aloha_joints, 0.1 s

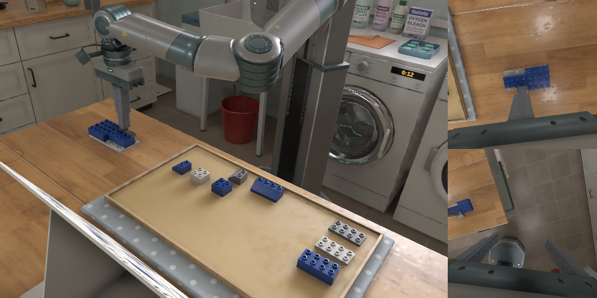R joints 99 30 -85 88 -82 99 -120, 655 -151 1113, 0 0 -100, 0 -100 0, 128. L joints 68 32 -67 88 71 -99 76, 667 205 905, 0 0 -100, 43 -90 0, 0. Torso joints 735. Base. Camera 848 1099 1390, -40 -75 -53, -89 45 4
[1.192, 0.562, -1.176, 1.535, 1.238, -1.737, 1.330, 0.00, 1.732, 0.515, -1.488, 1.543, -1.437, 1.730, -2.097, 1.00, 0.735, 0.000, 0.000, 0.000]

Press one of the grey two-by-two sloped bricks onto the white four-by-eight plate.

[1.178, 0.562, -1.180, 1.528, 1.226, -1.721, 1.323, 0.01, 1.732, 0.515, -1.489, 1.542, -1.437, 1.730, -2.097, 1.00, 0.735, 0.000, 0.000, 0.000]
